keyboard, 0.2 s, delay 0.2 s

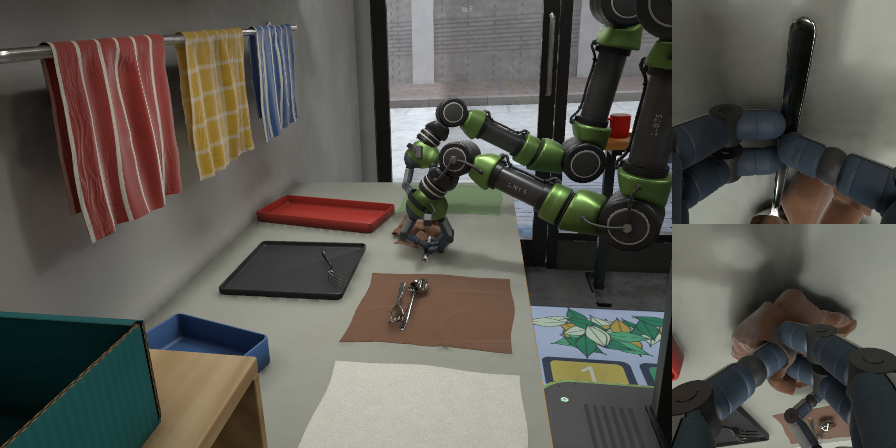R 186 446 1414, -10 91 -41, 94 -4 -33, 0, tips 0 -6 145, 12 5 148, -12 7 147. L 176 511 1236, 2 99 11, -98 0 21, 0, tips 0 5 125, 12 -8 130, -12 -8 129. Base. Camera 515, -2 33 94, 100 6 0

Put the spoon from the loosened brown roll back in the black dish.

L> thumb 0 2 1 index 0 -3 1 middle 0 -2 1
